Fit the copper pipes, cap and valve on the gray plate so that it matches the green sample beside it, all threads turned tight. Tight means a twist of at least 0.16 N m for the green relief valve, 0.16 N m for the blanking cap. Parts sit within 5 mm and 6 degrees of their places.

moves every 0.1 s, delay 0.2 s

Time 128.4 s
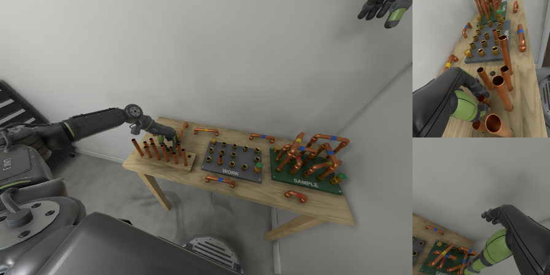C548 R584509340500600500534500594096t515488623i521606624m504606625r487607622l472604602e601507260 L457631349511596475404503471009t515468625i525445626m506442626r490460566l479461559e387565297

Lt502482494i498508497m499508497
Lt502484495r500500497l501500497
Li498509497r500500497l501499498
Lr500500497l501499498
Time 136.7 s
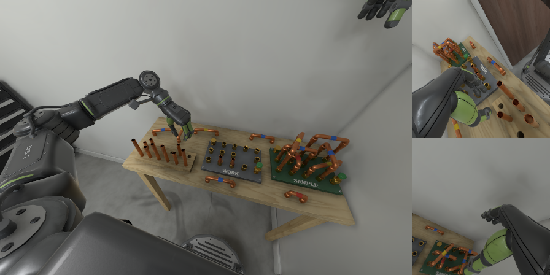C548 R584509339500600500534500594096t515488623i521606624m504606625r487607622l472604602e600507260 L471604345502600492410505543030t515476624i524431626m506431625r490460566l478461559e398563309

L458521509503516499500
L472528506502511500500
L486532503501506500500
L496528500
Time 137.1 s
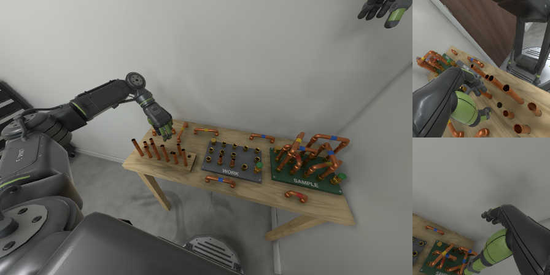C548 R584509339500600500534500594096t515488623i521606624m504606625r487607622l472604602e600507260 L450611350503600496424505565030t515476624i524431626m506431625r490460566l478461559e396563307

L500520499
L501510499
hold
hold
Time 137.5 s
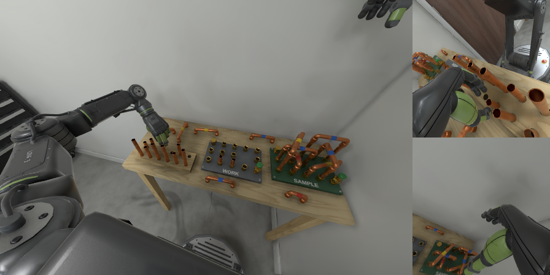C548 R584509339500600500534500594096t515488623i521606624m504606625r487607622l472604602e601506260 L446623351503600497428505569030t515476624i524431626m506431625r490460566l478461559e397567307

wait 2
L501499499
L502499499
L502498498
L501498498
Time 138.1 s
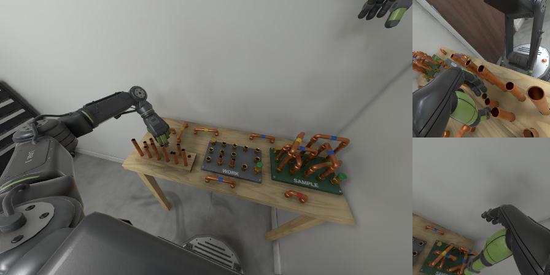C548 R584509339500600500534500594096t515488623i521606624m504606625r487607622l472604602e600506260 L447624351503600497428504569030t515476624i524431626m506431625r490460566l478461559e397567307

hold
hold
L500508498500500501500t500496500i500506499m500504500
L500517498
L501517498t500496500i500505500m500504500
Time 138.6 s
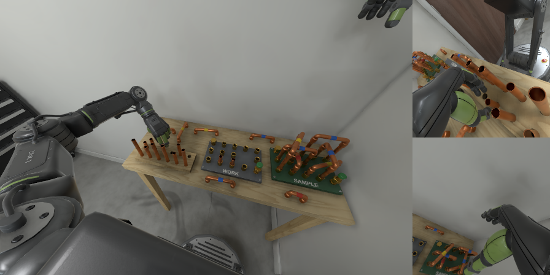C548 R584509339500600500534500594096t515488623i521606624m504606625r487607622l472604602e600506260 L447624351503600497428504569030t515476624i524431626m506431625r490460566l478461559e397567307

L501511498t500496500i500504500m500504500
L501505498t500496500i500504500m500504500
Lt500496500i500505500m500504500
Lt500496500i500504500m500504500
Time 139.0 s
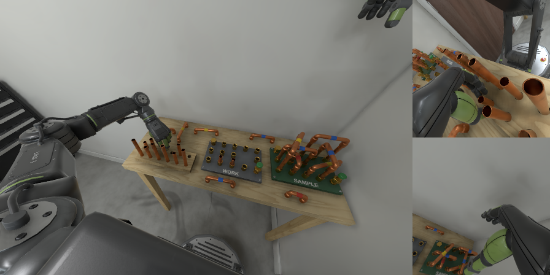C548 R584509339500600500534500594096t515488623i521606624m504606625r487607622l472604602e600506260 L447631351502600497428504569019t515471624i524437625m506436625r490460566l478461559e398570307

Lt500496500i500504500m500504500
Lt500501500i500505500m500505500
Li500499500m500505500
Lt501494498i499501499m500501499
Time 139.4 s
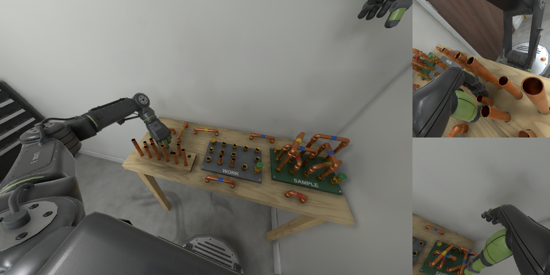C548 R584509339500600500534500594096t515488623i521606624m504606625r487607622l472604602e600506260 L447631351502600497428504569010t515467625i524442626m506441625r490460566l478461559e398570307

L500499499t501485496i499503498m500502498r500500498l501500498
Lt501485496i499506498r500500497
Lt501488497m499505498l501500497
Lm499506497r500500497
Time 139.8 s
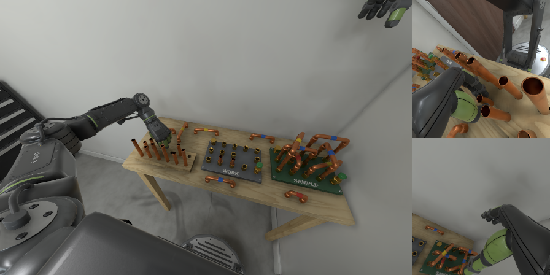C548 R584509339500600500534500594096t515488623i521606624m504606625r487607622l472604602e600506260 L447631351502600497428504569009t515466624i524442625m507442625r490460565l479461559e398570307

Li498507498r500500497l501500498
L501496499t501489496r500500497l500500498
L501486499t501488496r500500497l500500498
L501474499i499507497l500500498e498489501
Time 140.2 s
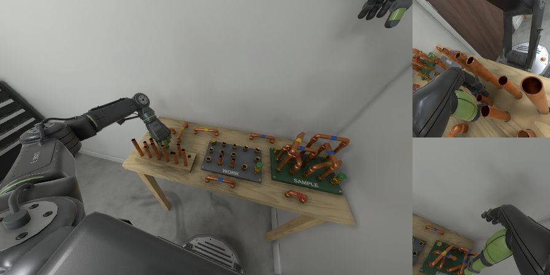C548 R584509339500600500534500594096t515488623i521606624m504606625r487607622l472604602e600506260 L447631351502600497428504569007t515465624i524443625m506442625r490460561l479461556e398570307

L501461498r500499497l500499498e496484500
L503453498500499500500t501487496l500499498
L513455498500495500500
L523463497500490500500i498508497m500506497r499499499l500499499
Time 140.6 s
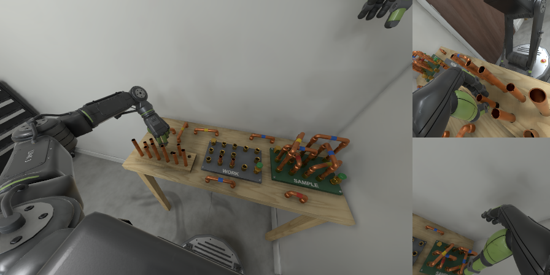C548 R584509339500600500534500594096t515488623i521606624m504606625r487607622l472604602e601507260 L447621351502600497428504569007t515465624i524443625m506442625r491460558l479460553e396566307

L534474497500486500500t502486495
L541483497500484500500
L544491497500483500500r500498499l500499499
L544497496500482500500t502485495m500507497
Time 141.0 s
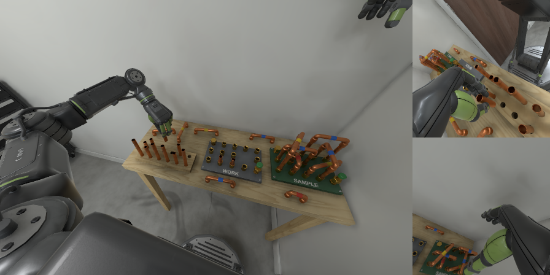C548 R584509339500600500534500594096t515488623i521606624m504606625r487607622l472604602e601506260 L456605350502600497419504559007t515465624i524443625m506442625r490458557l478459551e396562307

L543501496500482500500i498509497e508499507
L543504497500482499500
L543506497501482499500
L543509496501482500500
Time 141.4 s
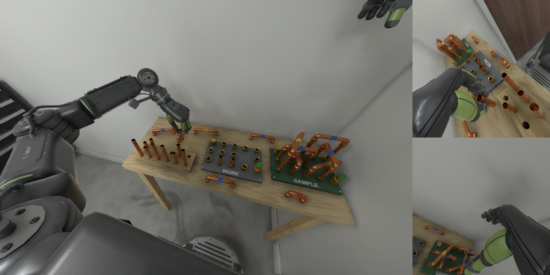C548 R584509339500600500534500594096t515488623i521606624m504606625r487607622l472604602e600506260 L475604349502600498406503535007t515465624i524443625m506442625r490457556l478458551e399562310

L543511497500482500500
L543512497500483499500
L543514497501482499500
L543516497501482500500
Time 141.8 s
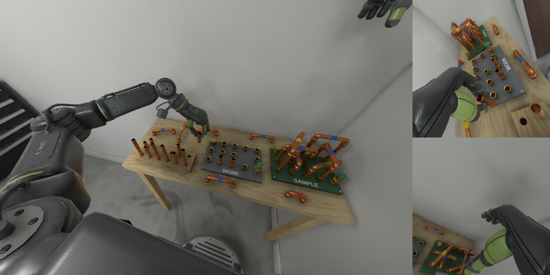C548 R584509339500600500534500594096t515488623i521606624m504606625r487607622l472604602e600506260 L494607349503600499400503509007t515465624i524443625m506442625r490457556l478458551e406564315

L540518497500484500500e527504513
L535518497500486500500
L523516498501490500500
L513515498501494500500
